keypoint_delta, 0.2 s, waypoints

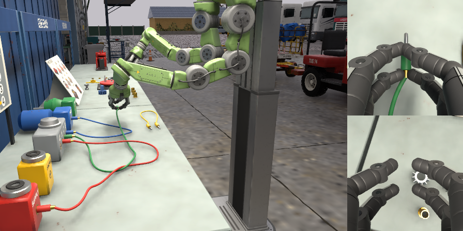R -293 228 1817, -57 77 -29, -45 0 89, 16, tips 18 -16 147, 18 16 146, -18 16 147, -18 -16 147. L -269 343 1366, -24 74 62, 93 0 36, 0, tips 18 1 144, 18 -6 148, -18 -8 145, -18 11 146. Base. Camera 427, 0 28 96, 100 1 0

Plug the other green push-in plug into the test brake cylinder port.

R500500500498500504502500496t500500500i500500500m500500500r500499500 L500500499t500462465i500557435m500552446r500446447 B500493500
